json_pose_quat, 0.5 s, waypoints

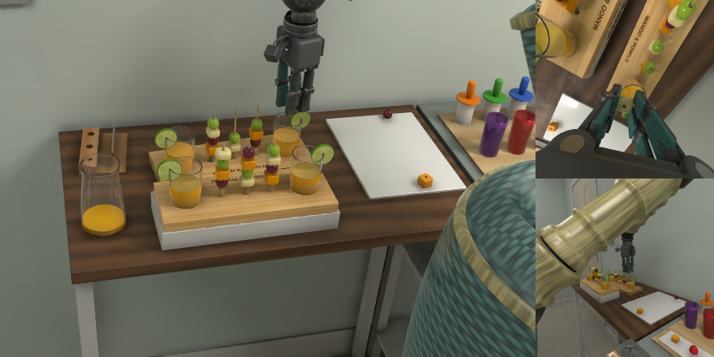R 718 -123 151, -1 0 -100, 99 -13 -1, 22. Base. Camera -300 770 955, 62 -51 -59, -60 -80 7
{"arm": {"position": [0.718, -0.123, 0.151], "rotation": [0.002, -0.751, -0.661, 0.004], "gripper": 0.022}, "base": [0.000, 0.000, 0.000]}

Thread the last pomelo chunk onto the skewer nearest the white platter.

{"arm": {"position": [0.758, -0.065, 0.182], "rotation": [0.000, -0.800, -0.600, 0.000], "gripper": 0.016}}
